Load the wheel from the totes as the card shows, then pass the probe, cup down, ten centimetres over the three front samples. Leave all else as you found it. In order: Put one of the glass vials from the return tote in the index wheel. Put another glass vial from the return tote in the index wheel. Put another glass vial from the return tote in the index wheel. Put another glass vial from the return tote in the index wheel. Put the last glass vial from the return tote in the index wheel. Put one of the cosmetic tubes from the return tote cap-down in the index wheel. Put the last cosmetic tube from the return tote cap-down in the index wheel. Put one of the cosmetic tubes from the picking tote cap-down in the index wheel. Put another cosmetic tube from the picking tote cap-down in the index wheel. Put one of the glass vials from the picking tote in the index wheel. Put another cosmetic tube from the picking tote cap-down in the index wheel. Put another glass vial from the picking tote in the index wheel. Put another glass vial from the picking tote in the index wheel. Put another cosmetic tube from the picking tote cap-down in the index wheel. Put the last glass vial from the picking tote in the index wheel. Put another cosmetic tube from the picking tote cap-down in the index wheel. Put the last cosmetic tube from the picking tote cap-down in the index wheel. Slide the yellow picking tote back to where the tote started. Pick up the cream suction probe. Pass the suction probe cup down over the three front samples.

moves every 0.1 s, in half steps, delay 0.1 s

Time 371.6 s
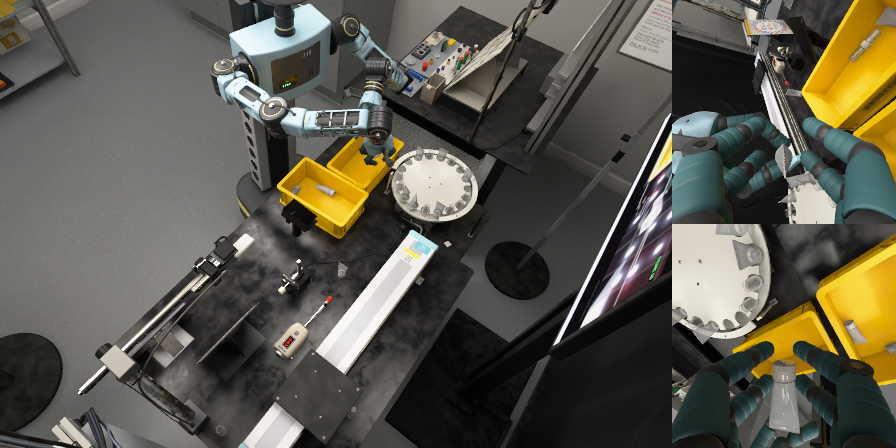C558 R546765482511595529409522466016t518484631i519516631m481518631r481483631e469734488 L535758497481544412487588546033t519525631i519476631m481475631r481524631e573785595

Rr500513495
Rm500487495
hold
Rm500486495 L498500499
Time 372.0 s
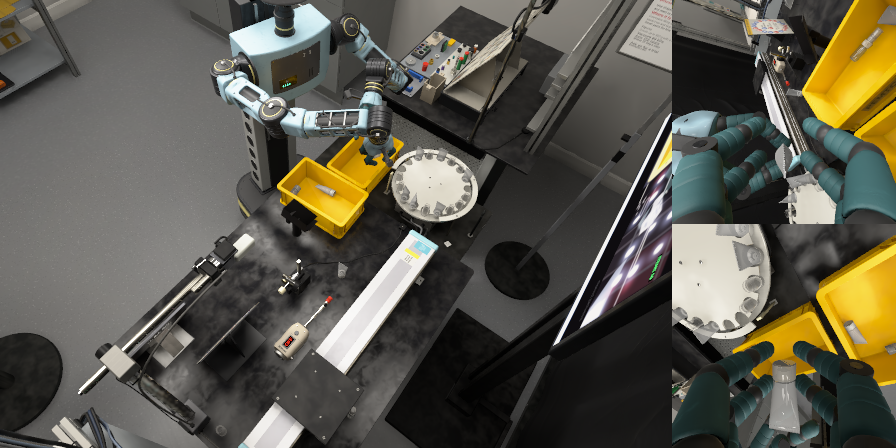C558 R546765482511595529409522465016t518484631i519516631m481517631r481483631e469734488 L535758497481544412487588546033t519525631i519476631m481475631r481524631e573785596

L504506488501500503500
Rr500514495 L509512478502500505500
Rm500486495 L513518469
L513518469
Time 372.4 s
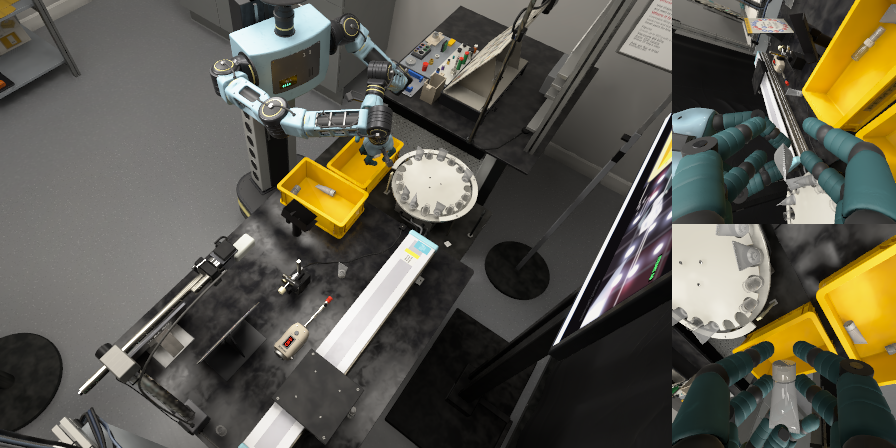C558 R546765482512595529409522465016t518484631i519516631m481517631r481483631e469734488 L537760494480544412485587547033t519525631i519476631m481475631r481524631e572785595

Rm500485495 L508512479
hold
Rr500515495 L500500500
Rm500485494 Lt500496500i500504500m500505500r500495500
hold
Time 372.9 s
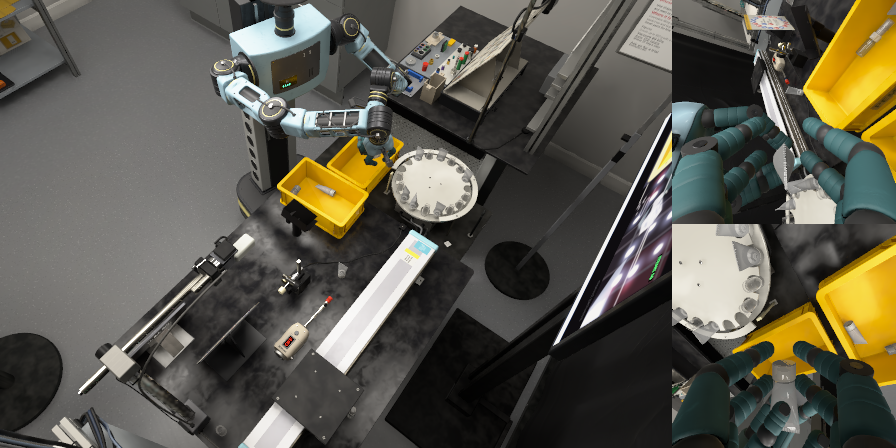C558 R546765482512595529409522465016t518484631i519516631m481517631r481483631e469734488 L538762491480544412485587547033t519525631i519476631m481475631r481524631e571786594

Lt500496500i500504500m500505500r500495500
Rm500485494r500516494 Lt500496500i500504500m500505500r500495500
Lt500496500i500504500m500505500r500495500
Rm500484494 Lt500496500i500504500
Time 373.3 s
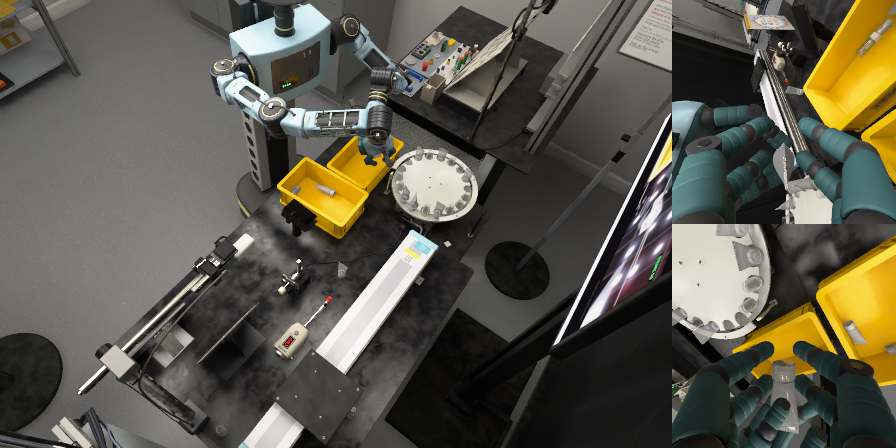C558 R546765482512595529409522465016t518484631i519516631m481517631r481482632e469734488 L538762491480544412485587547024t519520631i519480631m481481631r481519631e571786594

Lt500499500i500502500m500504499r500497499
Rr500517494 Lt500497499i500506498m500508497r500492497
Lt500496498i500507497m500510496r500490496
Rr500517493
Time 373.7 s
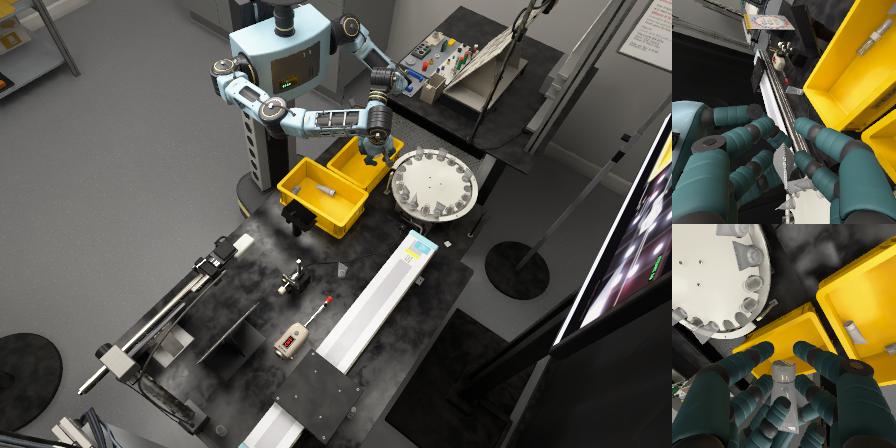C558 R546765482512595529409522465016t518484631i519516631m481517631r481482632e469734488 L538762491480544412485587547013t519515630i519486629m481483631r481517631e571786594

Lt500498499
Rr500518493
hold
hold
Rm500483494
hold
Rr500519493 L497498501
Rm500483493r500519492 L496498500
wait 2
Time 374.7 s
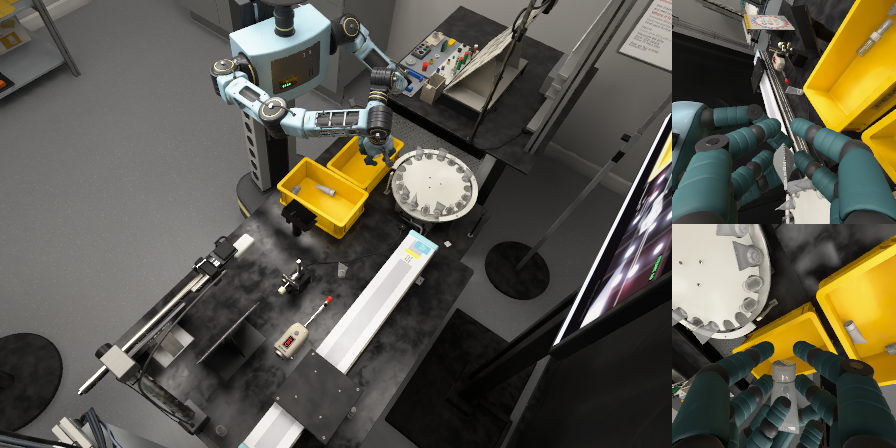C558 R546765482512595529409522465016t518484631i519516631m481517631r481483631e469734488 L538762491480544412485587547007t519513629i519490628m481483631r481517631e571786594

Rm500482493r500519492
hold
Rt500494500i500506500m500488494r500513493
Rt500492500i500508500m500491494r500510494
Rm500492495r500509495
Rm500493496r500507496
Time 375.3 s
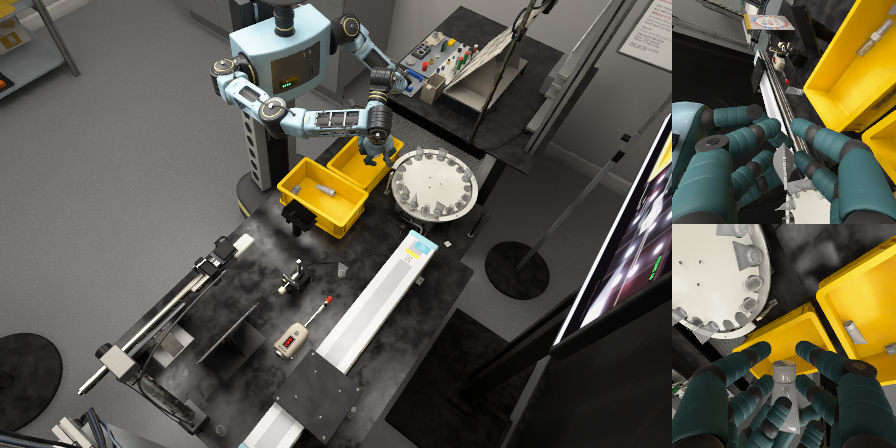C558 R546765482511595529409522465025t518479631i519520631m481518631r481483630e469734488 L538762491480544412485587547007t519513629i519490628m481483631r481517631e571786594

Rm500494497r500506497
Rm500495497r500505497
Rm500496498r500504498
Rm500497499r500503499
Rm500498499r500501499
Rm500499500r500500499
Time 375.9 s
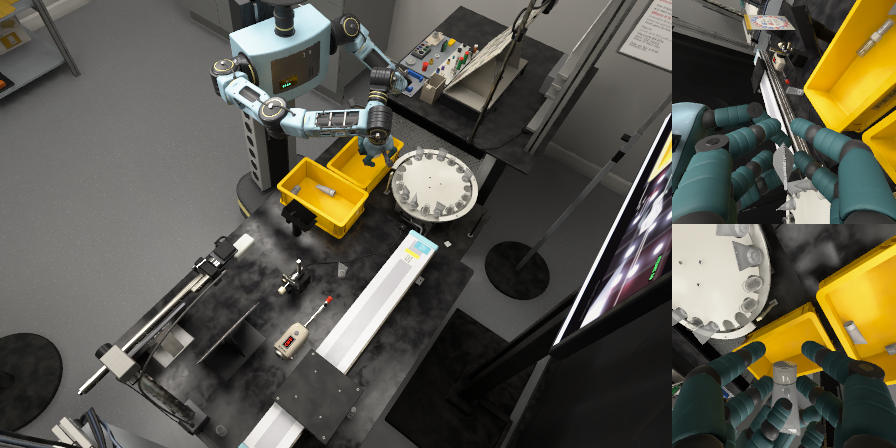C558 R546765482512595529409522465032t518476631i519524631m481519629r481482629e469734488 L538762491480544412485587547007t519513629i519490628m481482631r481517631e571786594

Rm500499500r500499500
Rm500501501r500498501
hold
Rm500502501r500496502
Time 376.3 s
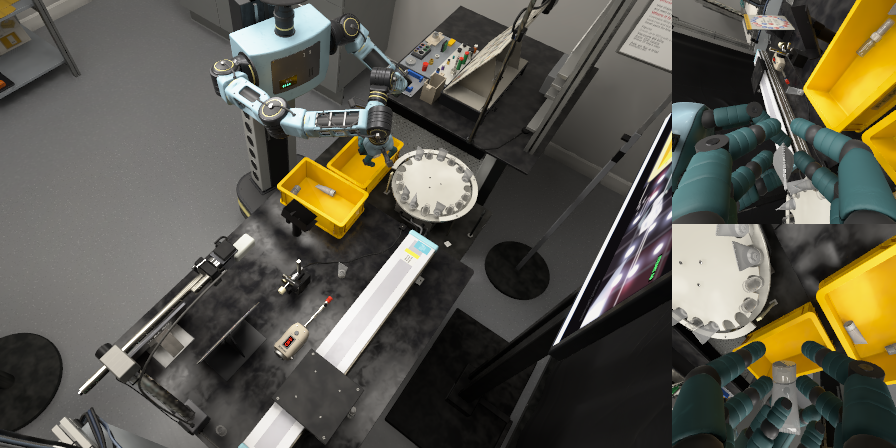C558 R546765482512595529409522465032t518476631i519524631m481520630r481481629e469734488 L538762491480544412485587547007t519513629i519490628m481482631r481517631e571786594

R496496500m500503501r500496502 L498498504
R492480494498498499500m500504501 L496492516501500503500
R488464489498494499500 L499488529506500505500
R480464486496482496500 L517494533518498518500
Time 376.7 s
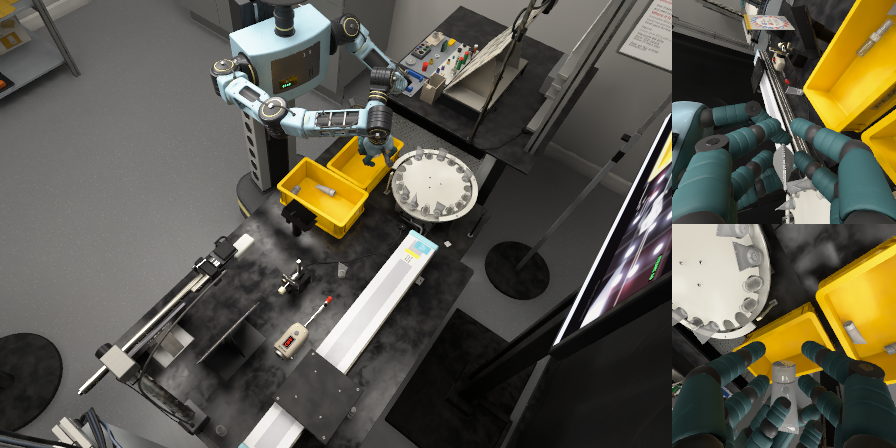C558 R545764481511595529409522465032t518476631i519524631m481522631r481477631e469734488 L538762491480544412484587547007t519513629i519490628m481482631r481517631e572786594

R474476485492470494500t500495500i500506500m500506500r500494500 L541506530530496529500
R473498487490466493500t500483500i500518500m500518500r500482500 L564518523539494538500
R473514491490466493500t500472500i500529500m500529500r500471500e471506477 L573524519543492539500
R470532494489456490500t500465500i500536500m500537500r500463500 L566522515539492533500
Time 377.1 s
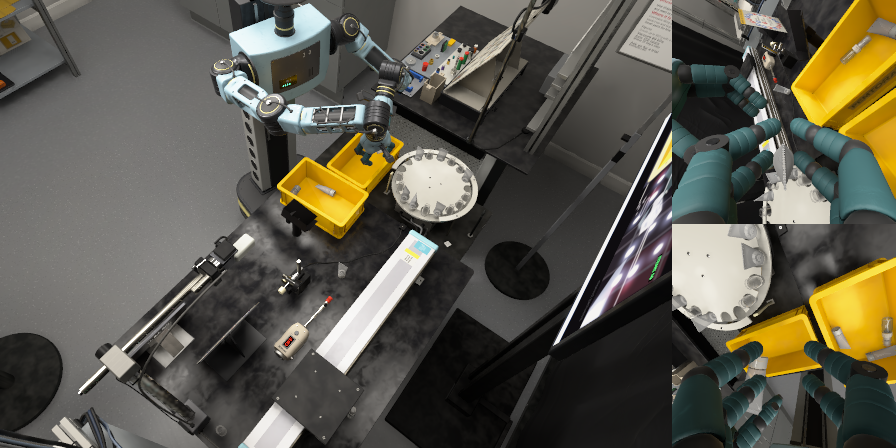C558 R542759478511596527416523452043t518470631i519529632m481529631r481471631e467731488 L544762497475553419471576559007t519513629i519490628m481482631r481517631e574783596

R462544495486446488500t500475499i500528499r500471499 L554518514533492528500
R459548493486440488500t500485499 L554518514535492524500
R461546494485442490500 L561520513538490526500
R467540495488450492500 L559520512537488525500
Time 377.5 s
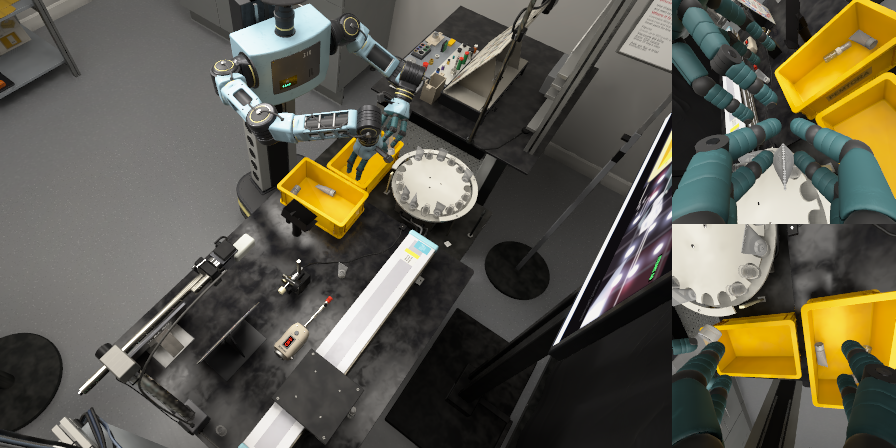C558 R536767477509597521439522424112t518435631i519564631m481565631r481435631e458737480 L556767500466566433454551573007t519513629i519490628m481482631r481517631e576779595

R470536496489454495500 L553518511534488522500
R467542495487448494500 L554520514537488521500
R460550495486438493500 L560522514541486521500
R461548494487442494500 L556524513539486520500
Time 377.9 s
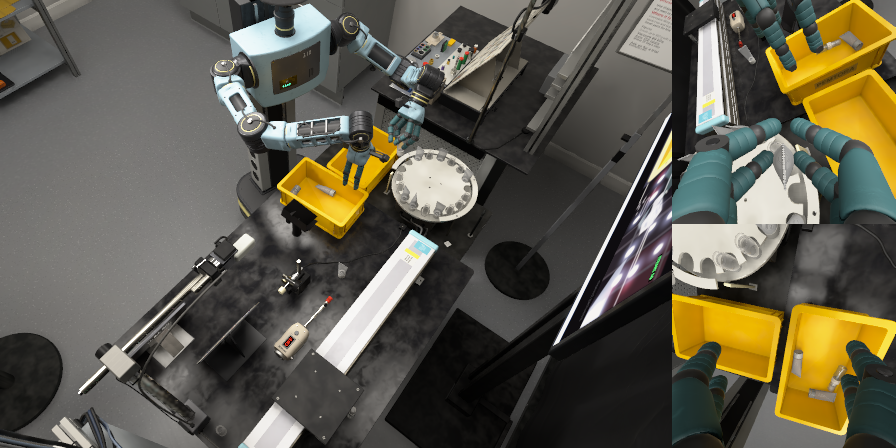C558 R531773476508598517462519410112t518434631i519565631m481566631r481434631e453740477 L565770502460573444444530578007t519513629i519490628m481482631r481517631e577776593

R467540495491450496500e471514487 L546524510533488514500
R470536494490452497500 L537536507528490512500
R467542495488446496500 L529550508522492509500
R456556494484430496500 L520562505513494505500
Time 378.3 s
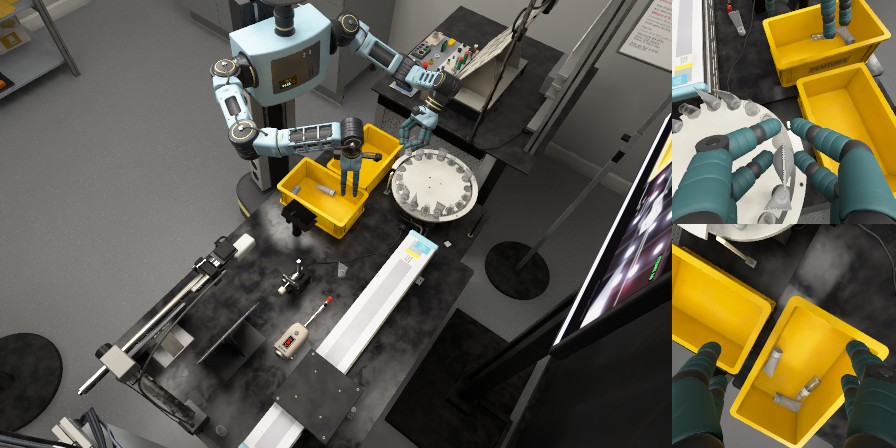C558 R525781474507599512494512401112t518434631i519565631m481566631r481434631e447743474 L574775504456579457437506577007t519513629i519490628m481482631r481517631e578772590

R448566492483418498500 L509562504506496501500
R453562492485424499500 L501542503
R462548495488440501500
R477528497493466501500 L497504501
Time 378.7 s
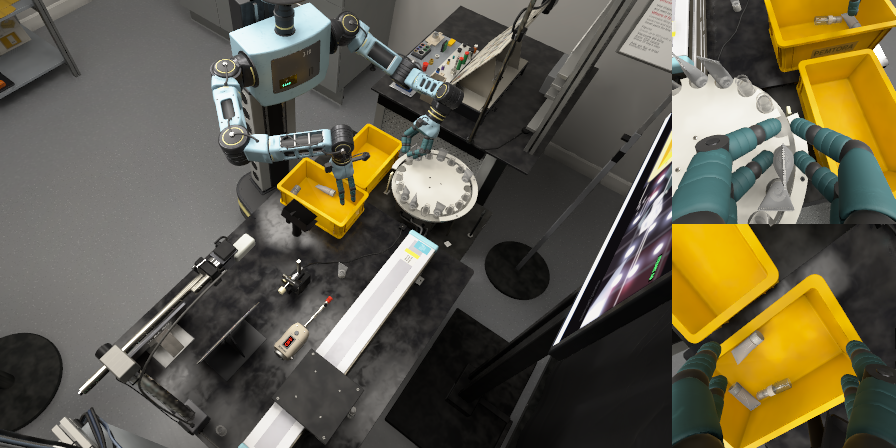C558 R517793473505600504542502409112t518434631i519565631m481566631r481434631e438749472 L577786505455580461434500575007t519513629i519490628m481482631r481517631e577774591

R489510499496484500500
hold
R499498502500500500500
hold
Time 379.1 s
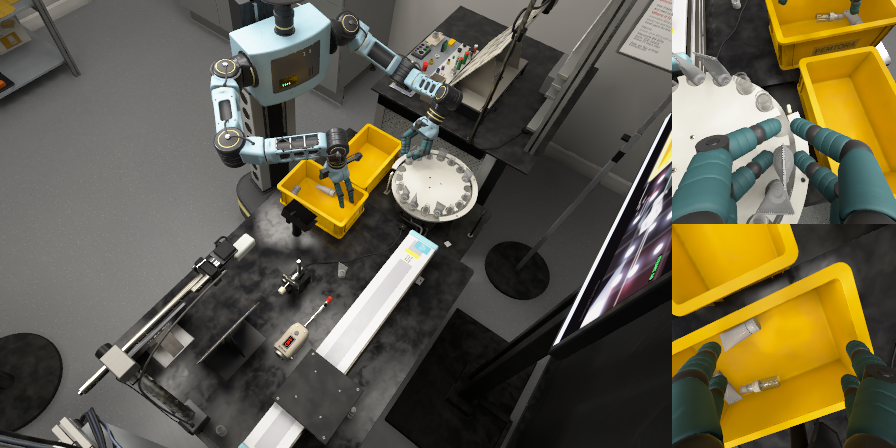C558 R515796472504600502552499415112t518434631i519565631m481566631r481434631e436750472 L577787504455580461434500575007t519513629i519490628m481482631r481517631e577774591

R497504501
R497526501 L498504499502500496500
R497554501 L496512498503500495500
R497578501e499526502 L496522498
R497590501 L498530499
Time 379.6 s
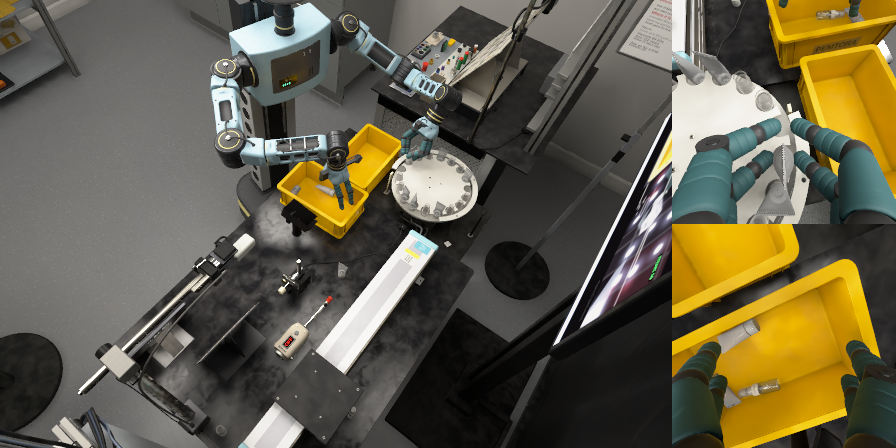C558 R515801472504600502552500415112t518434631i519566631m481566631r481434631e436753472 L577788504456581462434500575007t519513629i519490628m481482631r481517631e577775591

R498582499 L499532502
R497564501 L499530502
R497536501 L498520504
R496516503
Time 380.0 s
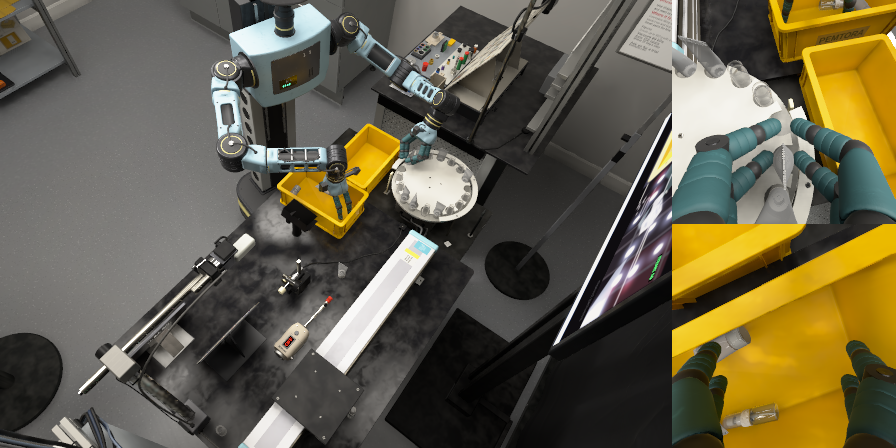C558 R515814472504600502552500414112t518434631i519566631m481566631r481434631e436756473 L577793504457582462434501575007t519513629i519490628m481482631r481517631e577777592

Lt500503501i500497501m500506498r500495498
L497502501t500507502i500491503m500499500r500501500
R500500500 Lt500509502i500488503m500495500r500506500
L497502501502500501500t500507501i500489502m500494500r500506500
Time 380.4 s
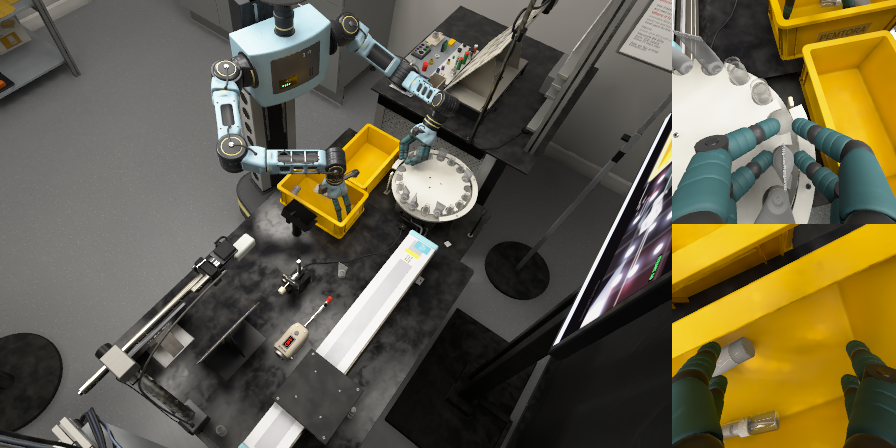C558 R515816472504600502552500414112t518434631i519566631m481566631r481434631e436757473 L577794504457582462434501575012t519516630i519487629m481482631r481518631e576777592

Lm500493500r500505500
Lm500493501
Lm500493501r500501500
Lm500494502
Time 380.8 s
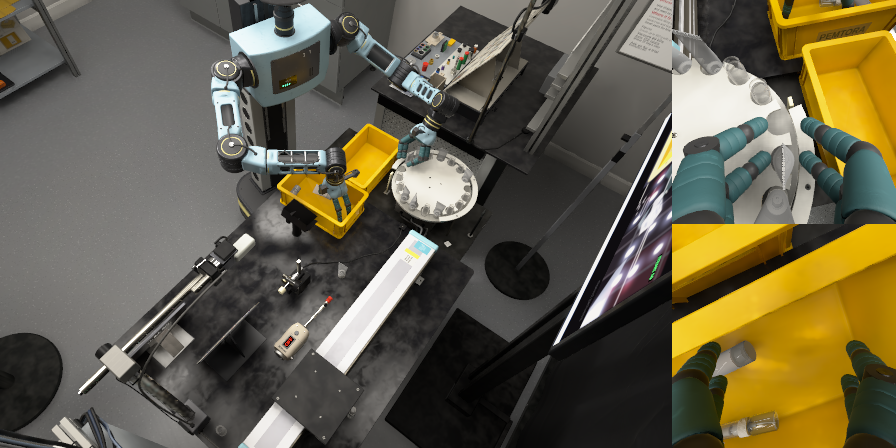C558 R515816472504600502552500415112t518434631i519566631m481566631r481434631e436757473 L577794504457582462434500575030t519523631i519477631m481479630r481524631e576777592

R494498495 Lm500494502
R489498486
R487498478
R485496477 L500498500m500495502
